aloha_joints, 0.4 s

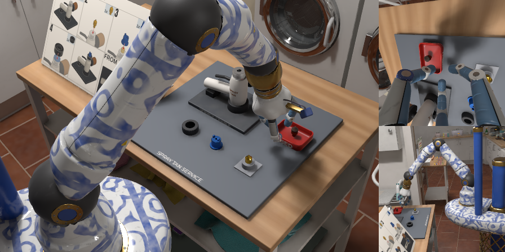R joints 7 36 31 107 -41 27 -125, 567 152 936, 31 9 -95, -95 8 -30, 31, tips 0 -23 147, 20 12 147, -20 12 147. Torso joints 570. Base. Camera 88 -527 1699, 25 69 -68, 92 -39 -5
[0.128, 0.627, 0.542, 1.873, -0.722, 0.474, -2.187, 0.21, 0.000, -0.023, 0.147, 0.020, 0.012, 0.147, -0.020, 0.012, 0.147, 0.570, 0.000, 0.000, 0.000]

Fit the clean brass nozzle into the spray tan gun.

[0.185, 0.635, 0.621, 1.866, -0.561, 0.716, -2.219, 0.22, 0.000, -0.024, 0.147, 0.021, 0.012, 0.147, -0.020, 0.012, 0.147, 0.570, 0.000, 0.000, 0.000]
